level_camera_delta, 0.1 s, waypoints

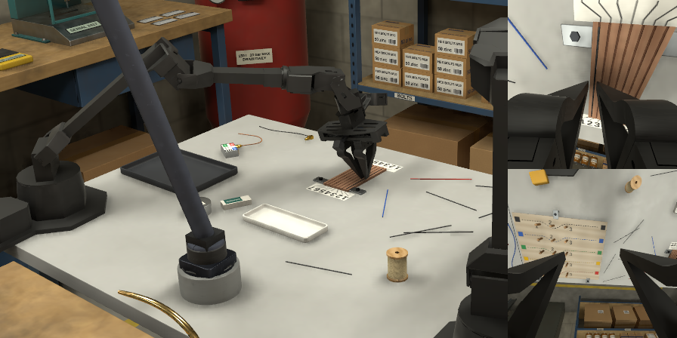R 377 428 1206, -5 100 0, -82 -4 57, 66. L 171 685 1565, 25 97 -1, -71 19 68, 10. Camera 1565, -3 39 92, 100 7 0

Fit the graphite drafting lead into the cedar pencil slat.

R500500500500500500500 L500500500500500499500
